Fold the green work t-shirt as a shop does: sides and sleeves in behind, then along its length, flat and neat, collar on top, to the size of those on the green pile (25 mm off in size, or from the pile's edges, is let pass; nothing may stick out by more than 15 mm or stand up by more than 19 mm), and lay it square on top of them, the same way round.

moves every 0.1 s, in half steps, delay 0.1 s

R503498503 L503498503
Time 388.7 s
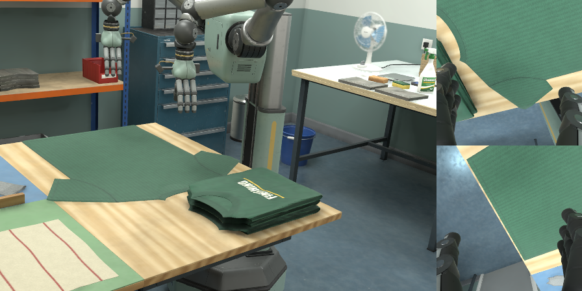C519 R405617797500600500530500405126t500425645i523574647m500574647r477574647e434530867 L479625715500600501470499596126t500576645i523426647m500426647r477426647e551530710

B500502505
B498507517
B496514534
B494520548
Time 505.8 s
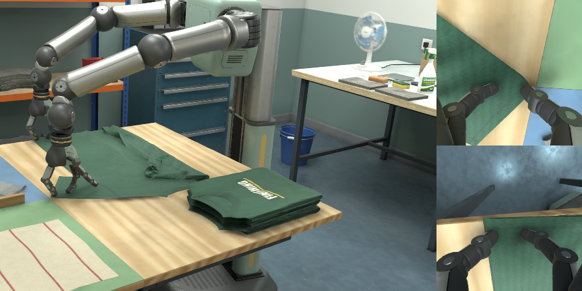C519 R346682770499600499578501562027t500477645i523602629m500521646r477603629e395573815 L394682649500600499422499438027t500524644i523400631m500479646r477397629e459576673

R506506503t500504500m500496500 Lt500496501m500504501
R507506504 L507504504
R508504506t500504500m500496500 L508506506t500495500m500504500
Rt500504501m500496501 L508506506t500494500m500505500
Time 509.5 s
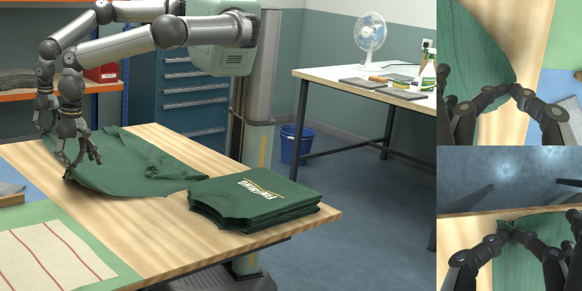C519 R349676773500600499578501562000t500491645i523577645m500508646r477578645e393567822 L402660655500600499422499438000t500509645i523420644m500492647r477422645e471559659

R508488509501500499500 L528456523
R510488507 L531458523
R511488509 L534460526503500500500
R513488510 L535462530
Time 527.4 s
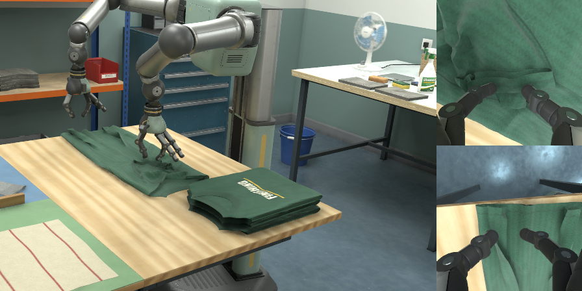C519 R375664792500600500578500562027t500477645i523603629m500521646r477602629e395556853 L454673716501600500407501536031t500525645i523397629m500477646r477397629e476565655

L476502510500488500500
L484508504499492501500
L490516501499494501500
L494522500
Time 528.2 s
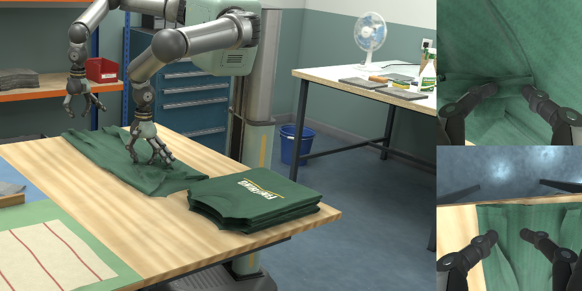C519 R375664792500600500578500562027t500477645i523603629m500521646r477602629e395556853 L448679718501600499404501527031t500525645i523397629m500477646r477397629e471570660

hold
L503500500
Lm500500501
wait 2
Lm500499500
L501500499m500499500
hold
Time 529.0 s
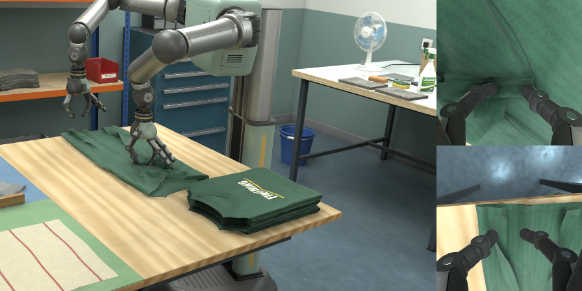C519 R375664792500600500578500562027t500477645i523603629m500521646r477602629e395556853 L448680718501600500404501526031t500525645i523397629m500477647r477397629e471570659

hold
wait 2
L503502500
L503504500
L503506500
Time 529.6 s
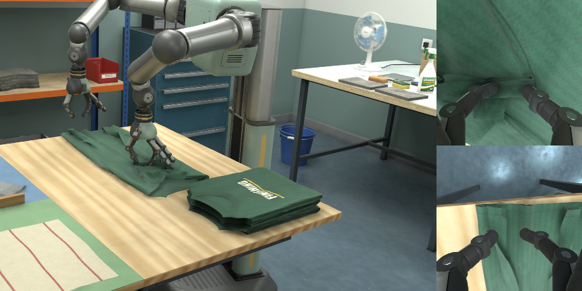C519 R375664792500600500578500562027t500477645i523603629m500521646r477602629e395556853 L448680718501600500404501526031t500525645i523397629m500477646r477397629e471570659

L503506500
L503506500m500498501
hold
L503506500
Lm500497501
Lm500497502
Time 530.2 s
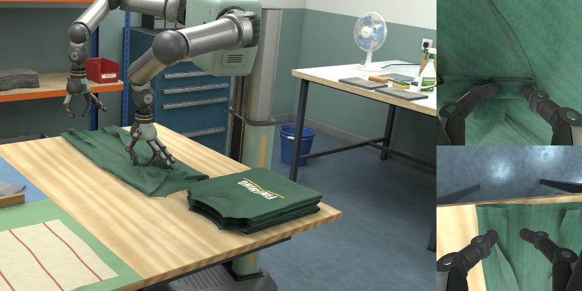C519 R375664792500600500578500562027t500477645i523603629m500521646r477602629e395556853 L448681718501600500404501526030t500525645i523397629m500477646r477397629e471571659

L501508499m500496502
hold
L503506500
Lt500500501
hold
Lm500496503
hold
Lm500495503
hold
Lm500495502
L503502500
L503492500500502500500
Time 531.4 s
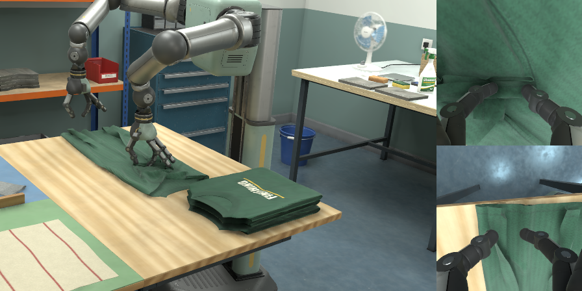C519 R375664792500600500578500562027t500477645i523603629m500521646r477602629e395556853 L448681718501600500404501526030t500525645i523397629m500477647r477397629e471571659

L501478499500504503500m500495502
L500464500500504503500t500500499
L499458501500506503500m500499500
L497456503501508501500m500503498
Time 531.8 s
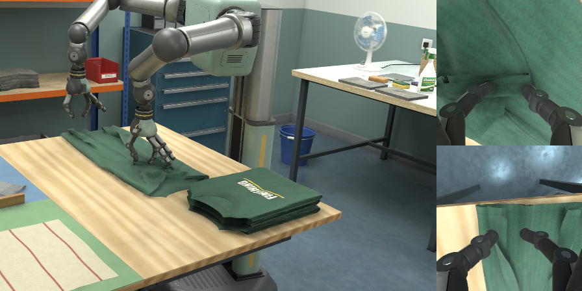C519 R375664791500600500578500562027t500477645i523603629m500521646r477602629e395556853 L448676718500600500404500528035t500525645i523397629m500473649r477397629e472568659

L494458500500512500500
L492460500500516500500
L489462500500516500500
L487462501500516500500
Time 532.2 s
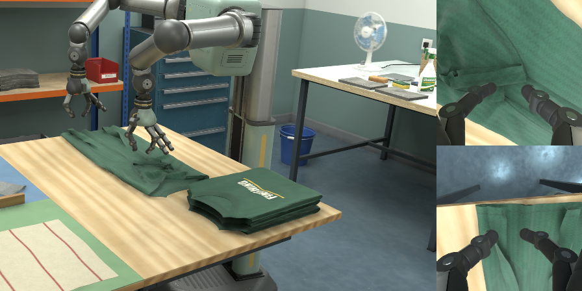C519 R375664792500600500578500562027t500477645i523603629m500521646r477602629e395556853 L446667718500600500407500537032t500525645i523397629m500476647r477397629e472562658

L486464503500516500500
L487466501500516500500
L489472500500514500500
L492480500500510500500
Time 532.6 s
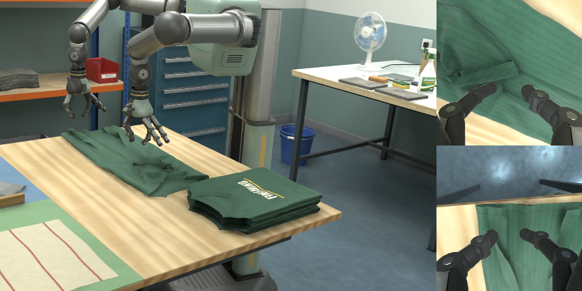C519 R375664792500600500578500562027t500477645i523603629m500521646r477602629e395556853 L443660718500600500412500548031t500525645i523397629m500476647r477397629e472557658

L494490500
hold
hold
hold
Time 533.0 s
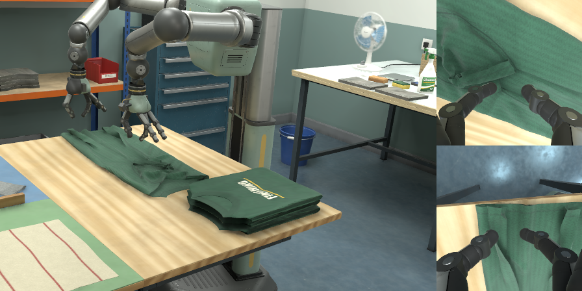C519 R375664792500600500578500562027t500477645i523603629m500521646r477602629e395556853 L441657718500600500415500552031t500525645i523397629m500476647r477397629e472555659

B499499493
B496496479
B493492462
B490489448
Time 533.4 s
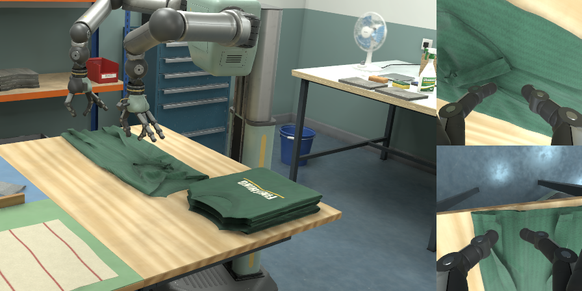C519 R376664798500600500581500559027t500477645i523603629m500521646r477602629e397556858 L439657722500600500417500555031t500525645i523397629m500476647r477397629e468555661

B488488440
B487487435
B488488437
B490489443
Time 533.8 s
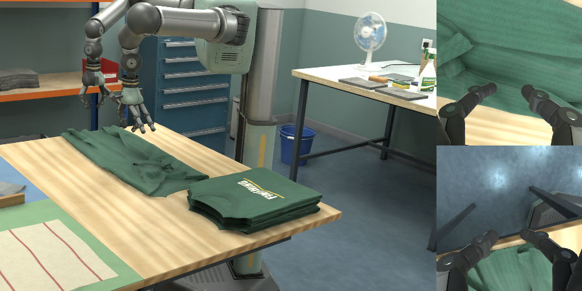C519 R383664833500600500590500543027t500477645i523603629m500521646r477602629e414556884 L431657746500600500428500570031t500525645i523397629m500476647r477397629e450555678

B492492457
B495495471
B498498488
hold
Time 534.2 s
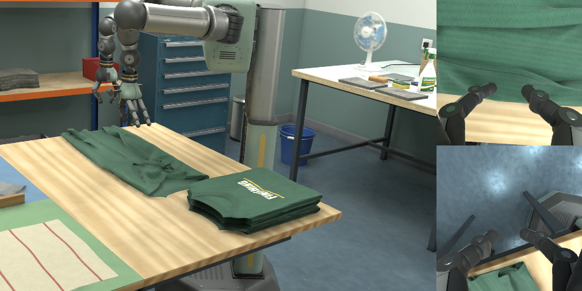C519 R391664853500600499595500532027t500477645i523603629m500521646r477602629e430556903 L429657761500600499437500578031t500525645i523397629m500476647r477397629e438555694

hold
hold
hold
hold
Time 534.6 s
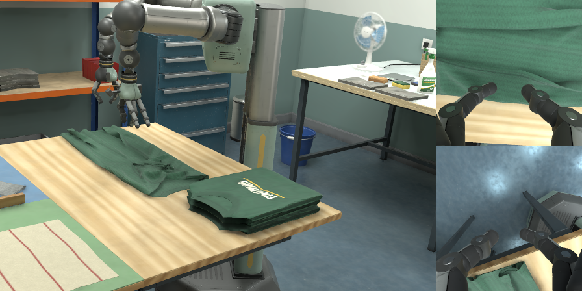C519 R391664852500600500595500532027t500477645i523603629m500521646r477602629e431556903 L429657760500600500437500578031t500525645i523397629m500476647r477397629e437555694

hold
hold
hold
R504498496500504500500t500496500m500504500 L494498500t500502500m500498500
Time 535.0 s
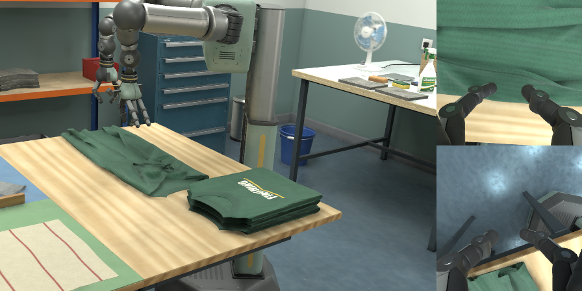C519 R391664852500600500595500532027t500477645i523603629m500521646r477602629e431556903 L429657761500600500437500578031t500525645i523397629m500476647r477397629e437555694

R507498490500508500500 L487498501
R510498482500512500500 L476500504
R514498475500518500500 L466500506
R519500468500522500500 L455500508
